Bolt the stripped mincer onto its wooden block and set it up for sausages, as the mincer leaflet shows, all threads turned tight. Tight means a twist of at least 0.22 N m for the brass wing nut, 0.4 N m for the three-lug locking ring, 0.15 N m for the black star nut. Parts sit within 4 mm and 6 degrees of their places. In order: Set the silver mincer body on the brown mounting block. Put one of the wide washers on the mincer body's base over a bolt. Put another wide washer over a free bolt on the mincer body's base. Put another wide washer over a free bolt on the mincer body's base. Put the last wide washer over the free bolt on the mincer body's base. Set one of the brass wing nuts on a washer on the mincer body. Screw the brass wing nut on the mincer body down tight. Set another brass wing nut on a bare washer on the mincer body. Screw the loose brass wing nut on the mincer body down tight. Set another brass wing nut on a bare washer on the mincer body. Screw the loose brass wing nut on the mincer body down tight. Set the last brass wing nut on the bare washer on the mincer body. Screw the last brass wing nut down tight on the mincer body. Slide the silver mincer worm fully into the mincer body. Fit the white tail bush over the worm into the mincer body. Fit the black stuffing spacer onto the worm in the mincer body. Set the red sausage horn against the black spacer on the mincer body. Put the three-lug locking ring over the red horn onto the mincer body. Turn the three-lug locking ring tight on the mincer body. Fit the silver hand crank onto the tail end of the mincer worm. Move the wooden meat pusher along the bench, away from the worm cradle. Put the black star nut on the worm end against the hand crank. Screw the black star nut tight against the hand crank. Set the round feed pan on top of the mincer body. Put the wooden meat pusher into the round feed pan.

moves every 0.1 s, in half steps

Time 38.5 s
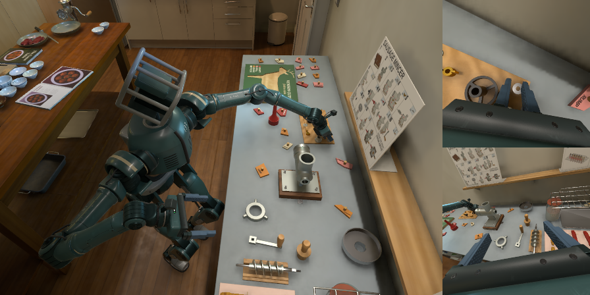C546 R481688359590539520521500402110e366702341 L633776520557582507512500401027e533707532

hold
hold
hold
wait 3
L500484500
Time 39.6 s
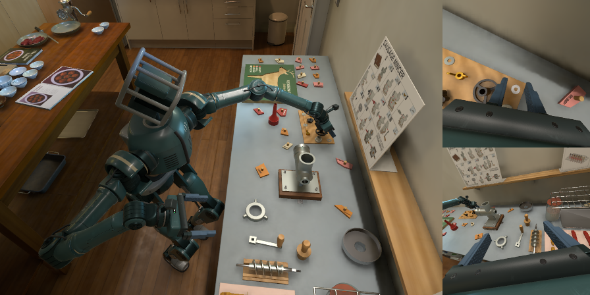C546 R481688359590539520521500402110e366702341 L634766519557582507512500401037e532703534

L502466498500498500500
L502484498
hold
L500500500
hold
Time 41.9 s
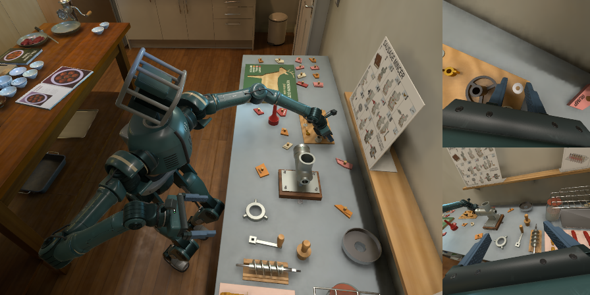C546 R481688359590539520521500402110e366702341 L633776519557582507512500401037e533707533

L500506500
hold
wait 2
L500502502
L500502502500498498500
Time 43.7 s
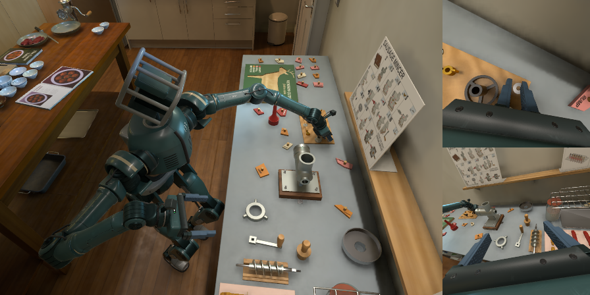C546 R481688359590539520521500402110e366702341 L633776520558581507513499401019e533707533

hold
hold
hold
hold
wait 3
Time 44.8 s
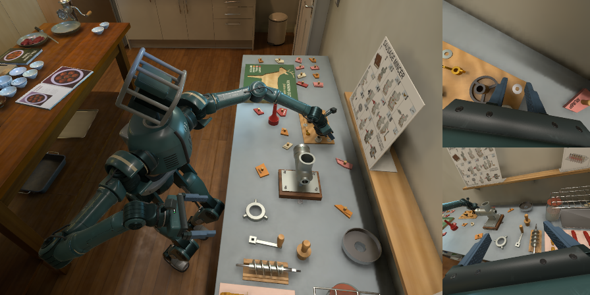C546 R481688359590539520521500402110e366702341 L633771520558580512520500402037e533704533

L502466500506458487500
L502470502506456487500e508498473
L502474502506460489500e509508469
L499482504505466491500e509508469
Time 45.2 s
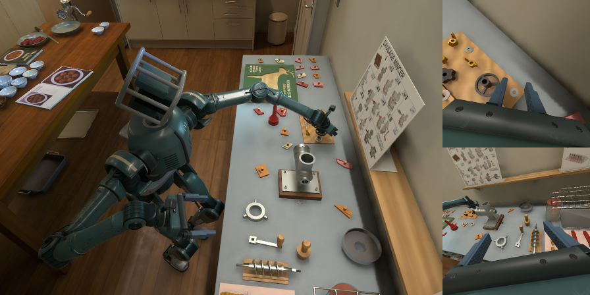C546 R481688359590539520521500402110e366702341 L634764520558574533548501412037e534703528

L500484500503474492500
L500488500503482494500
hold
hold
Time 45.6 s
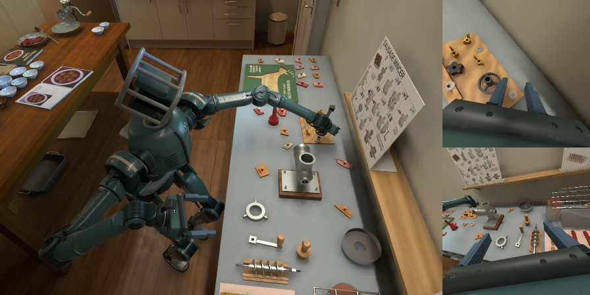C546 R481688359590539520521500402110e366702341 L634762520556571543560500420037e535703523

L498500500500498500500
hold
hold
hold
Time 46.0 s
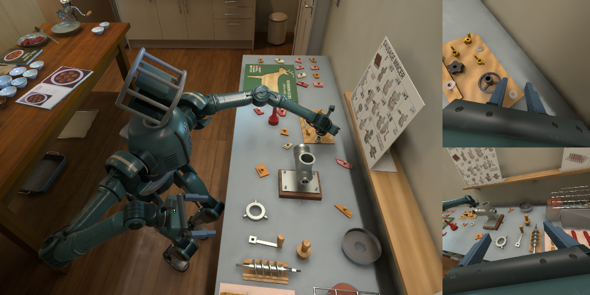C546 R481688359590539520521500402110e366702341 L634762520556571543561500421037e535703523

L500514500
L496526499
L494536499
L494538499
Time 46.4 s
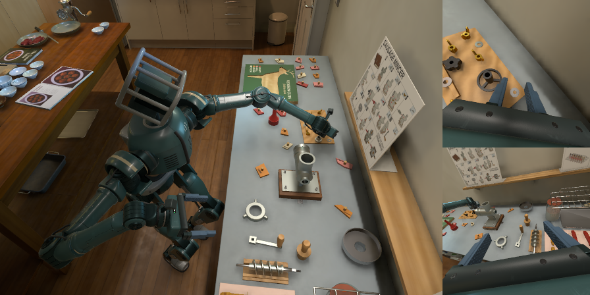C546 R481688359590539520521500402110e366702341 L633768520556571543561500421037e535705523

L496534497
L496528497500502500500
hold
L498506502
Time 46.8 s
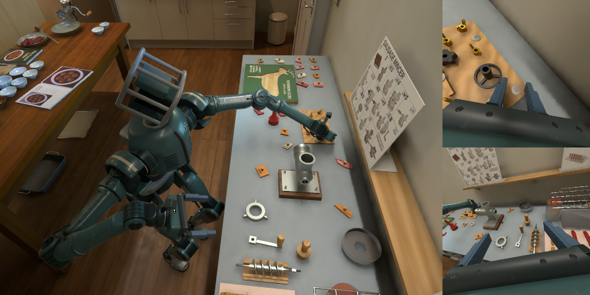C546 R481688359590539520521500402110e366702341 L632772519556571542560500420037e535708522

hold
hold
hold
L500504500
L500506500
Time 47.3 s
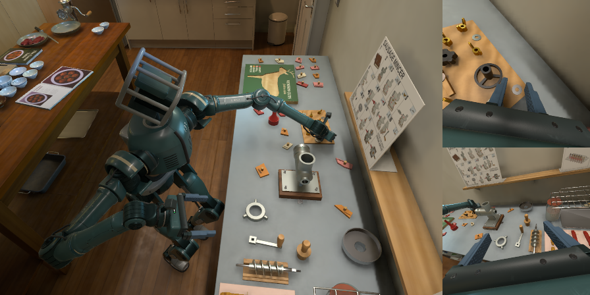C546 R481688359590539520521500402110e366702341 L632773520556571542560500420037e535708523

L500508498
L500508498500498500500
L500508498
L500508500
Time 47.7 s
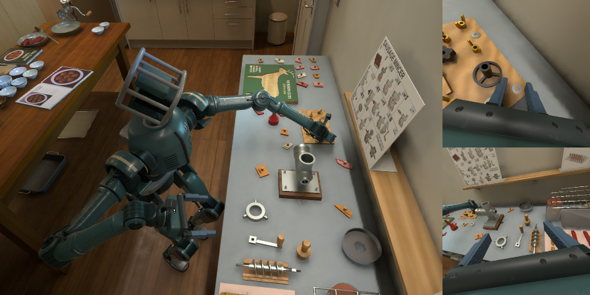C546 R481688359590539520521500402110e366702341 L632775519556571543561500421037e536709521

L498510500
L498510500
hold
hold
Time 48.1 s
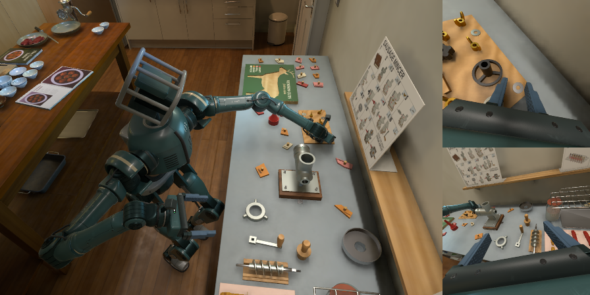C546 R481688359590539520521500402110e366702341 L632776519556571543561500421037e536710521

hold
L502500500498500498500
L502502500
hold
hold
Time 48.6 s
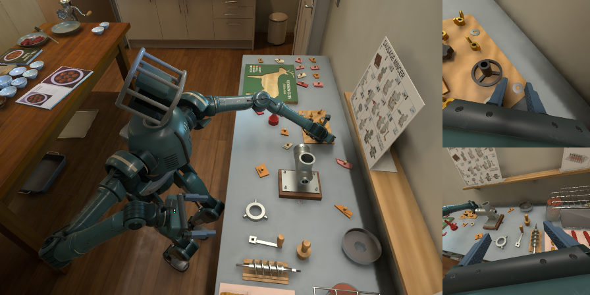C546 R481688359590539520521500402110e366702341 L632776520557571543561499421037e536710521

L500500498500500500482
hold
L500500500
hold
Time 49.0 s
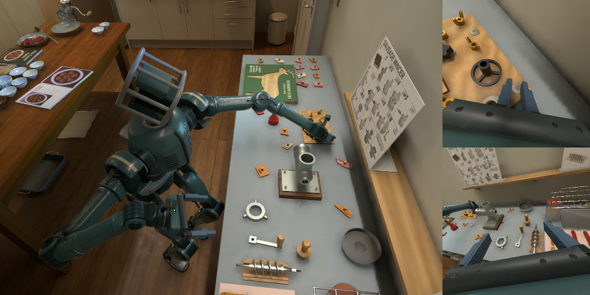C546 R481688359590539520521500402110e366702341 L632776519557571543561499421019e536710521

hold
hold
L500500500500500500518
hold
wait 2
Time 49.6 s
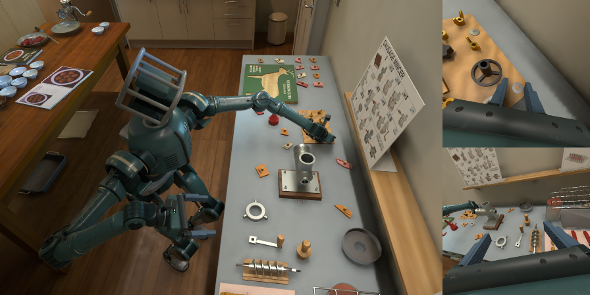C546 R481688359590539520521500402110e366702341 L632776519557571543561499421037e536710521

hold
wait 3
L496478501500504502500
L488454502499510508500
L471438508493522519500
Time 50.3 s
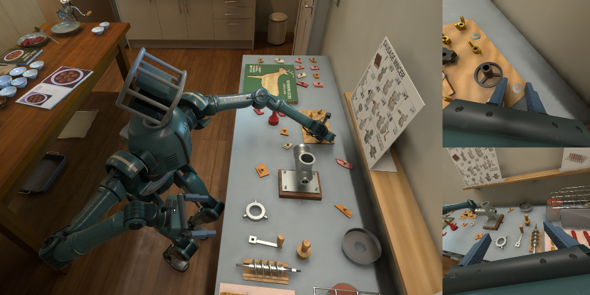C546 R481688359590539520521500402110e366702341 L631772520556572540558500419037e535706525

L452436513492534529500
L442432534499542532500
L441436556510546530500
L450446579523544522500
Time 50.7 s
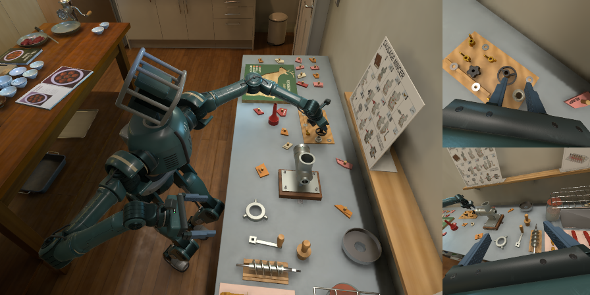C546 R481688359590539520522500402110e366702341 L620758526549583526532510406037e527698546

L459458599531542511500
L469480611520538503500
L477502614504532501500
L485524613488526498500
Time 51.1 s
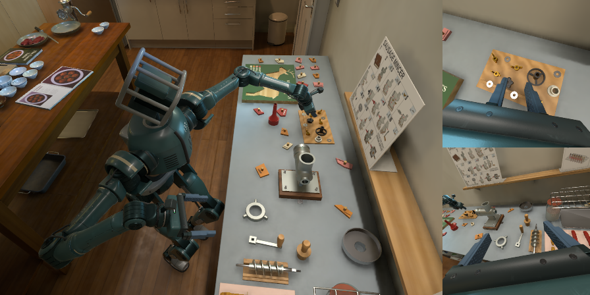C546 R481688359590539520522500402110e366702341 L613753548553582523504524403037e514701563

L490536608476522496500
L494538598472520496500
L496534584474518496500
L497524564480512497500
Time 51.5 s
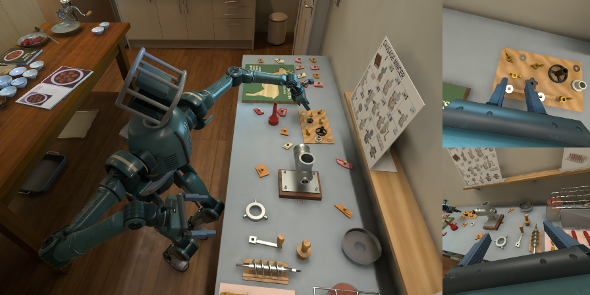C546 R481688359590539520522500402110e366702341 L611760569556583500490506401037e506706570

L497516546486508498500
L499508522492506499500
hold
hold
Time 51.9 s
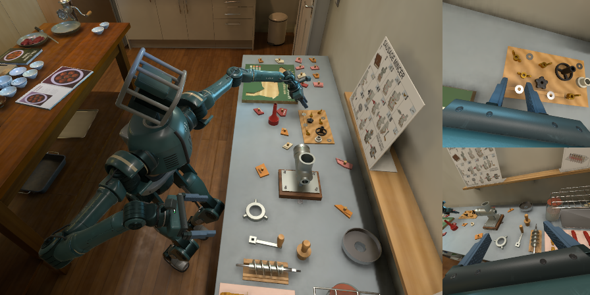C546 R481688359590539520521500402110e366702341 L611762575557582491486499401037e506706570

hold
hold
L507492497500490500500
L515486494500480500500
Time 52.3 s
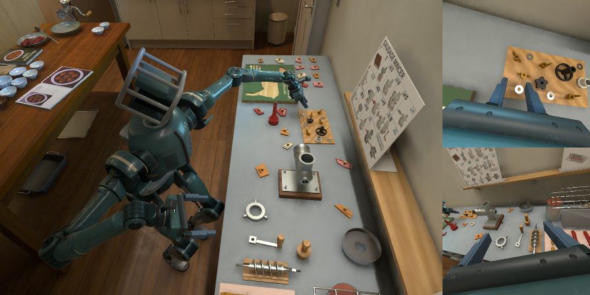C546 R481688359590539520521500402110e366702341 L611762575557582493489500401037e506706570

L524478487502468500500
L531472484502458500500
L535466483500452500500
L535466485500452500500
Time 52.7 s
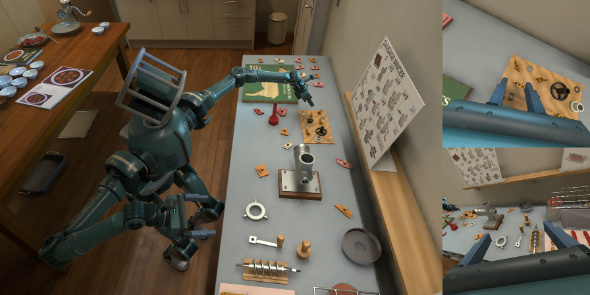C546 R481688359590539520521500402110e366702341 L617756572556582509516500401037e511703566

L533468485500456500500
L526474486500462500500
L518482490500470500500
L513486494502480500500e523484469
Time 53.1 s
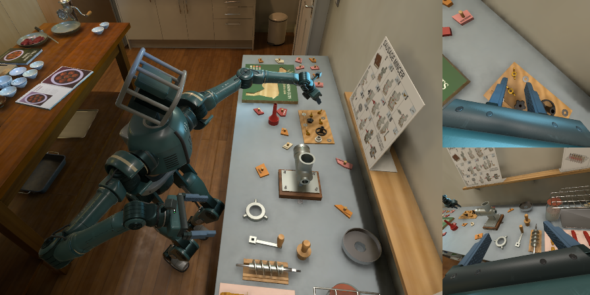C546 R481688359590539520521500402110e366702341 L623750569552582525543500410037e519700557

L507492497502490500500
L502496498500496498500
hold
hold
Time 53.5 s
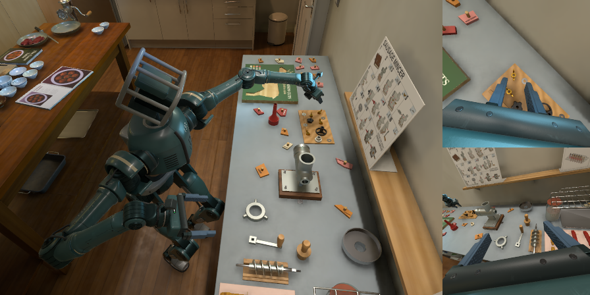C546 R481688359590539520521500402110e366702341 L624749569551582528548500412037e521699555

hold
B498505496
B495513489
B493521482
